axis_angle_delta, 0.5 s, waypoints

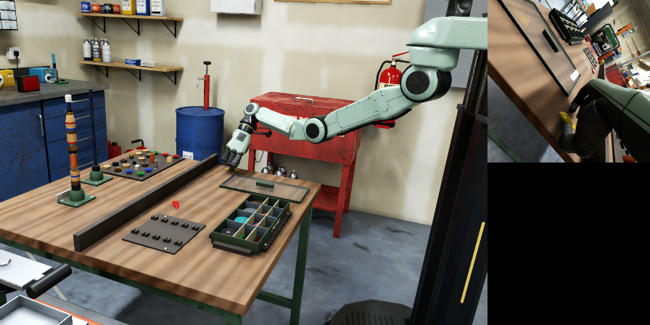R 708 -267 8, 29 -2 -96, 7 100 0, 14, tips 22 33 129, 23 79 130, 8 52 89, -13 48 79. Base. Camera 396 1270 562, 16 -93 -32, -98 -19 5

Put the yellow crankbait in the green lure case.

position: 0.0 0.0 -0.8; rotation: -0.82 -0.01 -0.57 0.1; gripper: 0.6; thumb: 0.0 0.5 -0.1; index: 0.1 -0.6 -0.1; middle: 0.0 0.0 -0.4; ring: 0.0 0.0 -0.3
base: 0.0 0.0 0.0
